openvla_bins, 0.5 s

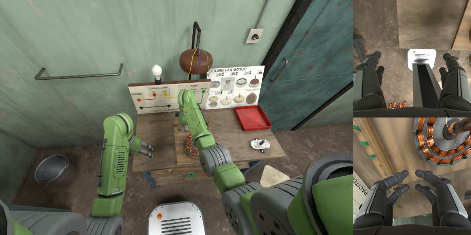R 42 60 861, -3 60 80, -16 79 -59, 13, tips 18 -15 147, 18 15 147, -18 14 147, -18 -15 147. L -196 179 666, 0 60 80, 99 -9 7, 126, tips 18 74 147, 18 -74 147, -18 -74 147, -18 74 147. Base. Camera 829, 0 -60 -80

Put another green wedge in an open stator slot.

160 89 168 127 106 92 27 128 128 128 128 128 128 128 128 128 128 128 128 128 128 128 128 128 128 255 128 128 128 128 128 128 128 128 128 128 128 128 128 128 128
